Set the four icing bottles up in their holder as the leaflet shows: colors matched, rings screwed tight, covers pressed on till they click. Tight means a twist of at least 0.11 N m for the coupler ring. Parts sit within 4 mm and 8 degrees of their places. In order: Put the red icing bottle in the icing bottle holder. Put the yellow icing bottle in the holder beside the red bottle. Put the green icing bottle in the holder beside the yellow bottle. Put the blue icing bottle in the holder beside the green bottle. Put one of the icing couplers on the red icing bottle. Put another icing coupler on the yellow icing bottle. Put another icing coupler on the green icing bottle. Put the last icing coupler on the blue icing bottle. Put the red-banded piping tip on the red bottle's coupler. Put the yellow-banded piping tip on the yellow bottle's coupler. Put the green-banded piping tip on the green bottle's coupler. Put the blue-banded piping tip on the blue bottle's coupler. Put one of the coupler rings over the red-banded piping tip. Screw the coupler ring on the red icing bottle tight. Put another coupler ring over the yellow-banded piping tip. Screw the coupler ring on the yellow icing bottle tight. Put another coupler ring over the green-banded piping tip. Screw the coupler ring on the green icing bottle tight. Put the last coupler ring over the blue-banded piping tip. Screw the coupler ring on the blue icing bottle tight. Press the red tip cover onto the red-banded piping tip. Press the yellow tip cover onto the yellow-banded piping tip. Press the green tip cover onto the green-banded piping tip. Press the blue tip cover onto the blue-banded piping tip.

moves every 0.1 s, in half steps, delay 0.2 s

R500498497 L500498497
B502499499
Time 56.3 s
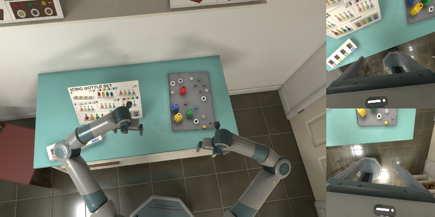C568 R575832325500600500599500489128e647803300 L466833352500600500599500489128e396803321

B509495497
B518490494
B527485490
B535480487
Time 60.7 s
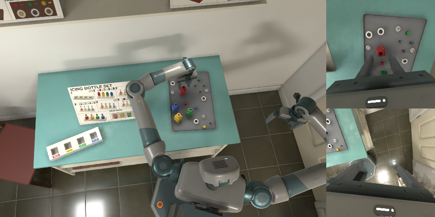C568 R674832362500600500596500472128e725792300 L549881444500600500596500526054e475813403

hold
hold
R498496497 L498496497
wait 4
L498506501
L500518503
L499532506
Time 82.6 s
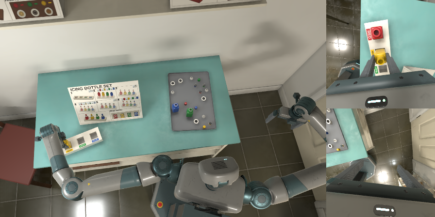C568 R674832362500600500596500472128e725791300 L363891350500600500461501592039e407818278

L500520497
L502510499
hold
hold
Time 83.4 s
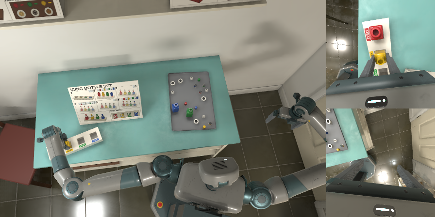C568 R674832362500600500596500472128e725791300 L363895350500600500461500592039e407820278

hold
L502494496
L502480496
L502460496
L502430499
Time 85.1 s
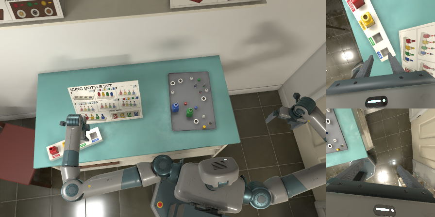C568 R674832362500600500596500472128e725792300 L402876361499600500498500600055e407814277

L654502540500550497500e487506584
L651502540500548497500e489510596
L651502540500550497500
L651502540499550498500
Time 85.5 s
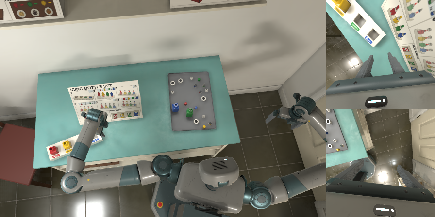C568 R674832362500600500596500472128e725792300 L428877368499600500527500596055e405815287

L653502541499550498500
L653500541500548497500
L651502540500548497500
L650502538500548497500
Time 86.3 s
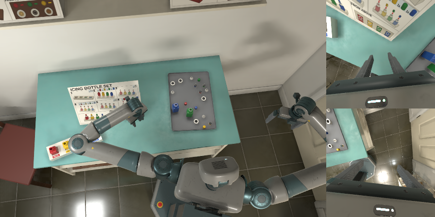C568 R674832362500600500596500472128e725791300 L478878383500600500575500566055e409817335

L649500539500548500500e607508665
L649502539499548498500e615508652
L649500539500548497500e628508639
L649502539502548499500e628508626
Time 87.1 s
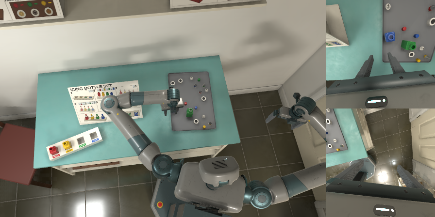C568 R674832362500600500596500472128e725790300 L532879398499600499599501512055e452821392

L615508532502522499500
L581514522
L550520513
L522516506
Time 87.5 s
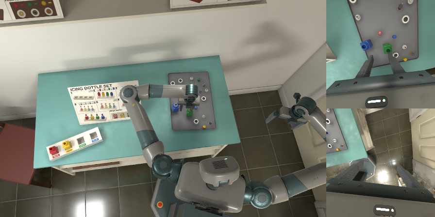C568 R674832362500600500596500472128e725792300 L555880404499600500600501493055e473822402

hold
hold
hold
hold
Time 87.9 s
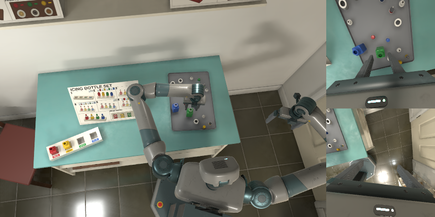C568 R674832362500600500596500472128e725792300 L560883405499600500600501492055e476823403

hold
hold
L496500498
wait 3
L498518497
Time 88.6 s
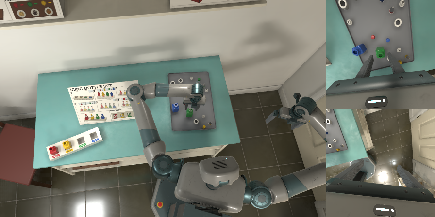C568 R674832362500600500596500472128e725792300 L559883405500600500600500492055e475824403

L498540497499498498500
L495562496
L496566498
L496556498500498500500
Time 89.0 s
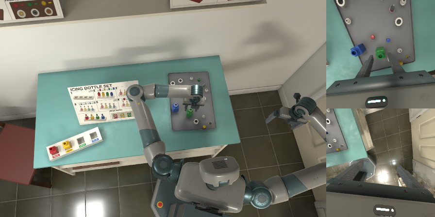C568 R674832362500600500596500472128e725792300 L559887405500600500600500493055e475825403

L499540498
hold
hold
L499502498
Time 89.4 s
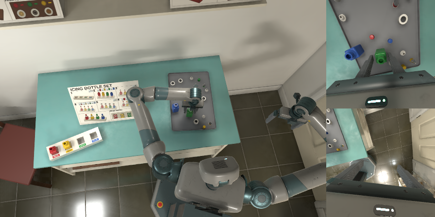C568 R674832362500600500596500472128e725792300 L559896405500600499600500494055e474831402

L499500498502500499460
L499500498502500499460
L499498498500500500460
L499498498500500500490
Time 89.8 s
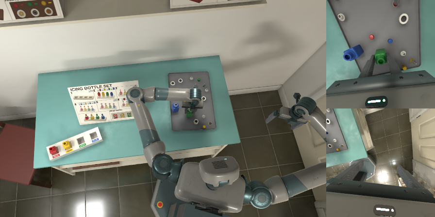C568 R674832362500600500596500472128e725792300 L559897405500600500600500494039e474832402

L499496498500500500490
L499482498500500500490
L499460498
L499426498
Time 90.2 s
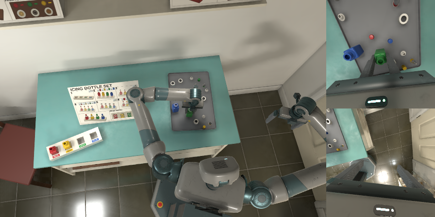C568 R674832362500600500596500472128e725792300 L559896405500600500600500494039e474832402

L496398498e504440505
L482386496500496500500e487432500
L462394489500490500500
L426420478500480500500
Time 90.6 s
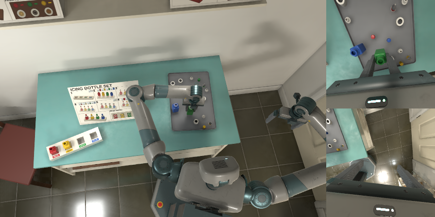C568 R674832362500600500596500472128e725791300 L558882405500600500600500494039e474823403

L396442470500470500500
L372466465500460500500
L364482464500454500500
L363496462498452501500
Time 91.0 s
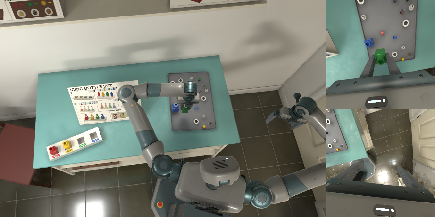C568 R674832362500600500596500472128e725792300 L546871402501600500600499507039e465818399

L363504462498452501500e377500404
L363506462498452501500e379498393
L363506462498452501500
L364506461498452501500
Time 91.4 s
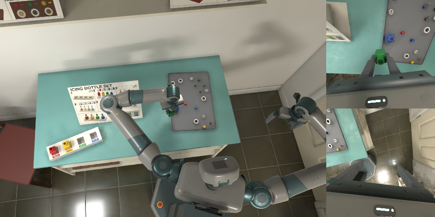C568 R674832362500600500596500472128e725792300 L523871396501600500594499534039e443817385

L364508461498452501500
L364506461498452501500
L364506461501452502500
L364506461501452502500
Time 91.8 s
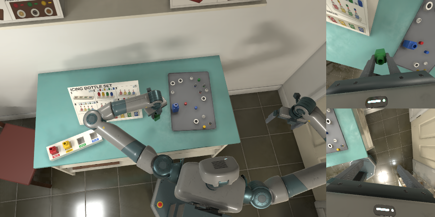C568 R674832362500600500596500472128e725791300 L500872390501600500581499559039e423817363

L365506463501452502500
L365506463498452501500e452496351
L365506463498452501500e463500356
L364506461498452501500e474504360
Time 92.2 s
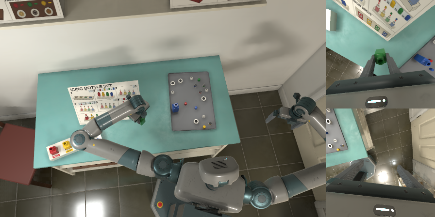C568 R674832362500600500596500472128e725791300 L477874383501600500561499579039e409817337

L364506461500452503500
L364506461501452502500
L364506461501452502500
L364506461501452502500
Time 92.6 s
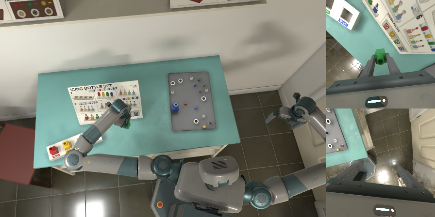C568 R674832362500600500596500472128e725792300 L454875377501600500536500593039e404817312

L364506461500452503500e506496411
L365506463500452503500e507504422
L365506463500452503500
L365506463501452502500
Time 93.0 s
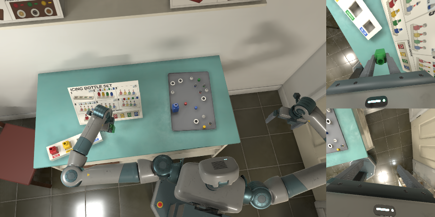C568 R674832362500600500596500472128e725792300 L431877371501600500508500600039e404816292

L364506461501452502500
L364504461500454503500e507502462
L367506462500458503500
L378510466500468503500
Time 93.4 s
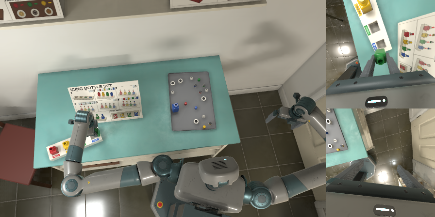C568 R674832362500600500596500472128e725791300 L407878365501600500480500598039e406816281

L391514471500478503500
L422518478
L450520487
L477514492501498502500
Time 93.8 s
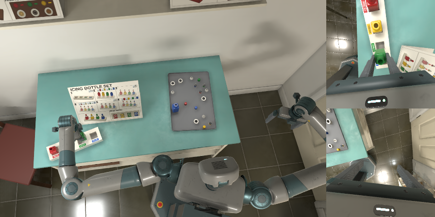C568 R673832362500600500596500472128e725791300 L387881360501600500462501593039e407816277

hold
hold
hold
hold
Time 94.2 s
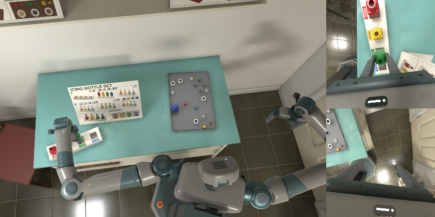C568 R674832362500600500596500472128e725791300 L382883359500600500461500592039e407816277

hold
L504496499e500508500
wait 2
L503496498
hold
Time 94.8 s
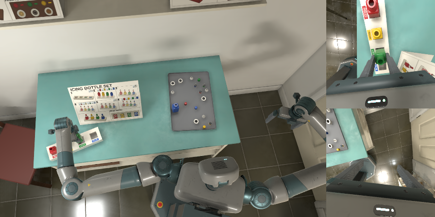C568 R674832362500600500596500472128e725791300 L382883359500600500461500592039e407817277

hold
hold
L502506496
L504516495
L504524495
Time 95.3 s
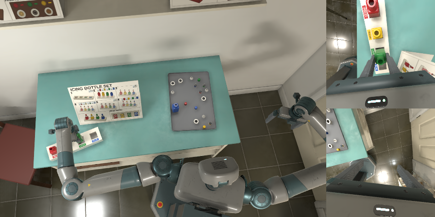C568 R674832362500600500596500472128e725791300 L383883359500600500461500592039e407817277

L502526496
L502526499
L502530499
L502530499
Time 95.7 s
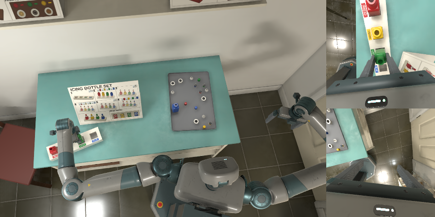C568 R674832362500600500596500472128e725791300 L383888358500600500461500592039e407817277

L500530497
L502524496e501512502
L502520496
hold
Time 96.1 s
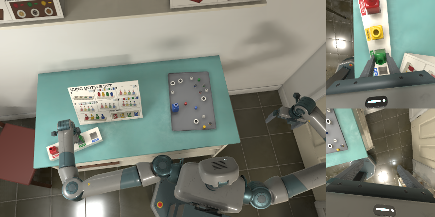C568 R674832362500600500596500472128e725791300 L383894358500600500461500592039e407819277

L502504499
hold
hold
L500500497500500500513
hold
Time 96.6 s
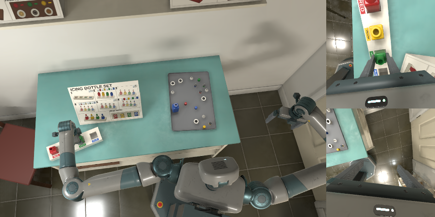C568 R674832362500600500596500472128e725792300 L383895358500600500461500592039e407820277

hold
hold
L502494499
L502482499
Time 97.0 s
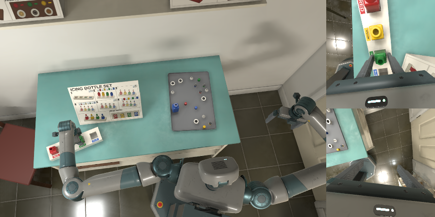C568 R674832362500600500596500472128e725792300 L383896358500600500461500592052e407820277

L502462499
L502434499e502486499
Re500500500 L506412501500502500500e500482500
L525412507500506500500e499482506
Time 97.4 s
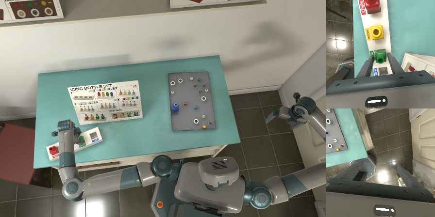C568 R674832362500600500596500472128e725792300 L383892358500600500461500592052e407819277

L551424515500512500503e499482508
L586448529500522500500e496492518
L613468538500532500500e495494526
L628484545499540498500e492500536
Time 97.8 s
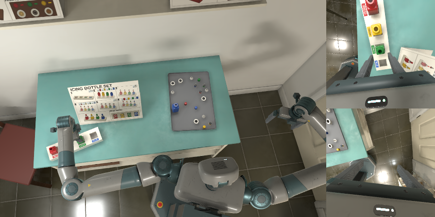C568 R674832362500600500596500472128e725792300 L388879360500600500465500594055e407816277

L633496546499544498500e491502544
L636500546499548498500e490504560
L636502546499548498500e489502563
L636502546500548497500e490506574
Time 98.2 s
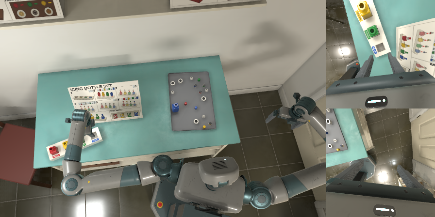C568 R674832362500600500596500472128e725791300 L409876368500600500487500599055e406815282

L636500546500546497500
L636500546500546497500
L636502546502546499500
L635502544502548499500
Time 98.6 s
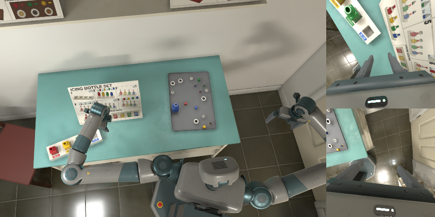C568 R674832362500600500596500472128e725791300 L432877376500600500515500599055e404816294

L635502544500548497500
L633500546499548498500
L635500547499546498500
L635502547502546499500
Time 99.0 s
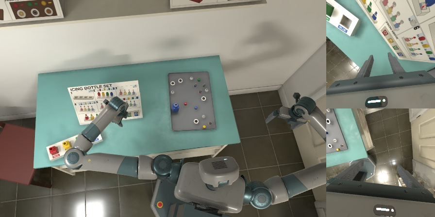C568 R674832362500600500596500472128e725791300 L455877384500600500542500591055e404816313

L635502544502546499500
L635502544502546499500
L635500544499546498500
Re498500504 L633500546499548498500e576506643
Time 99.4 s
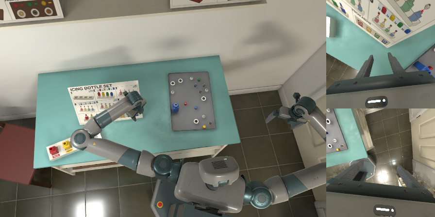C568 R674832362500600500596500472128e725791300 L477878392500600500565500576055e410818337

L635500547500548497500
L635500547502548499500
L635502544502546499500
L635502544502544499500
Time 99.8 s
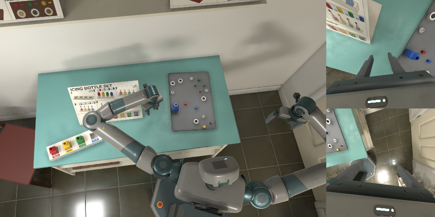C568 R674832362500600500596500472128e725791300 L500878401500600499584500555055e422819362

L633502546502542499500e611506607
L623506541502534499500e608502592
L605510534502522499500
L575518524502512499500
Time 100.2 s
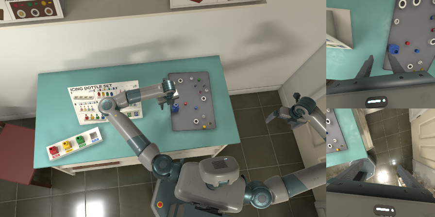C568 R674832362500600500596500472128e725791300 L523879409500600499595500532055e440820382

L546518515
L520516507
L506508501
hold
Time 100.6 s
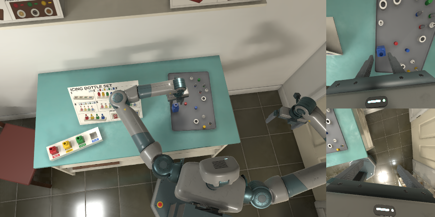C568 R674832362500600500596500472128e725792300 L536882413500600500597500524055e453821392

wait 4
L498498497
hold
hold
hold
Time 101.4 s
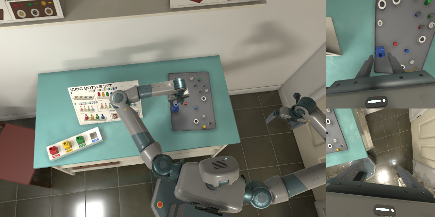C568 R674832362500600500596500472128e725792300 L536882413500600500597500524055e454822393

L497520500500502500500
L497542502500506500500
L497564502
L497568502500504500500
L497558500
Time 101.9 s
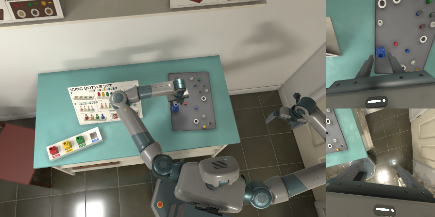C568 R674832362500600500596500472128e725792300 L536885413500600500597500523055e453824393

L499540498
L499520498
L500508497
hold
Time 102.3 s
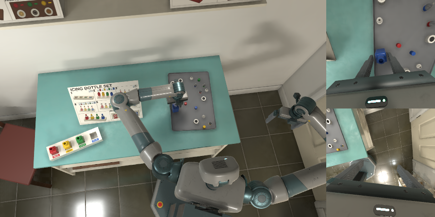C568 R674832362500600500596500472128e725792300 L535896414500600499598500521055e453829392

L500498497500500500460
L499498498500500500460
L499498498500500500460
hold
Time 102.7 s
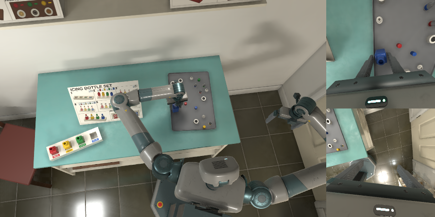C568 R674832362500600500596500472128e725792300 L535897414500600500598500521040e453829392

L499496498
L499480498
L495462496
L475444483
L448438466500498500500
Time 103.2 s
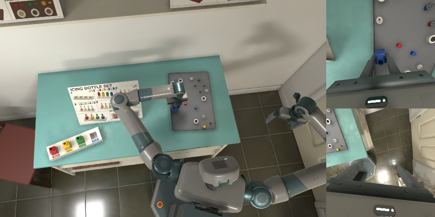C568 R674832362500600500596500472128e725792300 L535896414500600500598500521039e453829392

L416446450
L392462438500496500500e403474423
L377478432500494500500e394478404
L373486432500494500500
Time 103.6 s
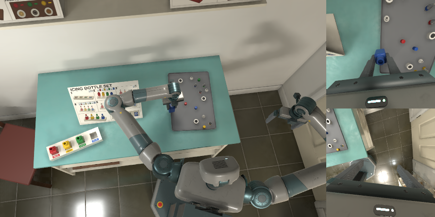C568 R674832362500600500596500472128e725792300 L526886408500600500598500522039e446825387

L371490434498494501500
L370490435498494501500
L369490438498494501500
L368492439498494501500
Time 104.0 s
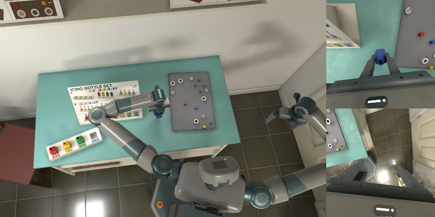C568 R674832362500600500596500472128e725791300 L504884397501600500597499525039e427821369

L366492443498494501500
L365492446498494501500
L365490448500494500500
L366490450501494502500e463488349
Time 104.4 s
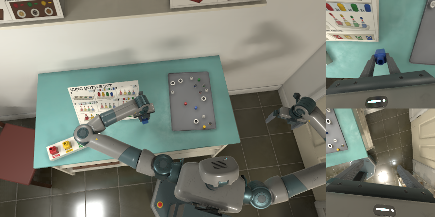C568 R674832362500600500596500472128e725791300 L482883388501600500596499529039e412819344

L364490451501494502500
L364490454500494503500
L362490458498494501500
L361490461498494501500
